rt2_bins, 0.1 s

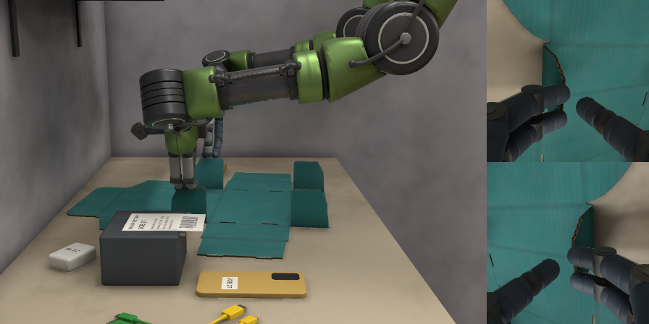R 580 -143 86, 0 46 -89, 0 -89 -46, 7, tips 0 -16 145, 12 8 144, -12 8 144. L 581 97 86, 0 -46 -89, -1 -89 46, 6, tips 0 16 145, 12 -7 144, -12 -7 144. Base. Camera 381 1118 363, 10 -97 -23, -100 -10 0

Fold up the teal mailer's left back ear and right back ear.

0 128 138 123 133 129 128 236 128 128 128 128 128 128 128 129 129 128 118 123 123 128 128 235 128 128 128 128 126 128 128 127 128 128 128 128
